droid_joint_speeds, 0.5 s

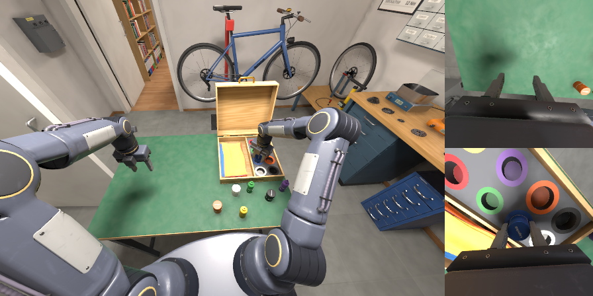R joints 19 43 7 86 -32 50 60, 524 -330 921, 1 0 -100, -80 -60 -1, 41. L joints -21 24 -24 96 -12 62 -4, 467 239 1073, 0 1 -100, -15 -99 -1, 58. Torso joints 585. Base. Head -12 48. Camera 51 -17 1597, 65 -14 -74, -21 -98 0

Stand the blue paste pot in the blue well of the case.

[0.00, 0.01, 0.00, -0.01, 0.00, 0.00, 0.00, 0.54, 0.00, 0.00, 0.00, 0.00, 0.00, 0.00, 0.00, 0.47, 0.000, 0.000, 0.000, 0.000, 0.00, 0.00]
